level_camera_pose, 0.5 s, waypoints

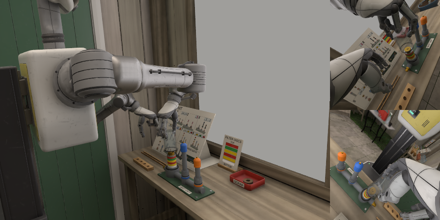R -5 371 1196, -1 100 -1, -68 -1 -73, 51, tips 13 16 134, 26 82 135, 7 83 135, -11 47 60. L -100 403 1313, 5 100 0, -100 5 -4, 59, tips 12 -13 134, 26 -88 135, 7 -88 136, -11 -44 71. Base. Camera 585, -1 21 98, 100 7 0
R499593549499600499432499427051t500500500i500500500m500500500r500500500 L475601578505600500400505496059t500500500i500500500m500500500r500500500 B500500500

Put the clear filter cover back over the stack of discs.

R499599549500600500432500427036t499522496i499488498m499488497r500499500 Lr500500499
